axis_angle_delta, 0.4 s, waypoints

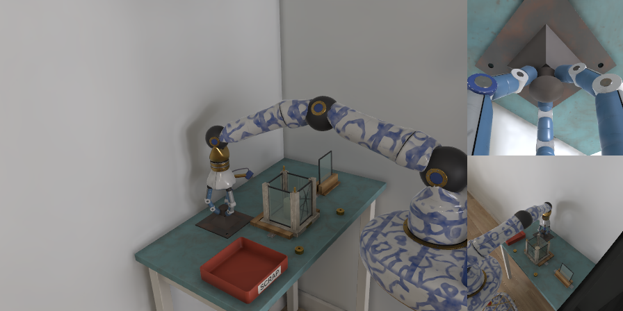R 677 114 49, 0 1 -100, -26 96 1, 24, tips 0 -19 146, 18 10 146, -18 10 146. Base. Camera -167 1001 773, 61 -69 -40, -77 -64 -7

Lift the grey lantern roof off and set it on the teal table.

position: 0.0 0.0 -0.1; gripper: 4.4; thumb: 0.0 -1.0 0.0; index: 0.8 0.5 0.0; middle: -0.8 0.5 0.0
base: 0.0 0.0 0.0
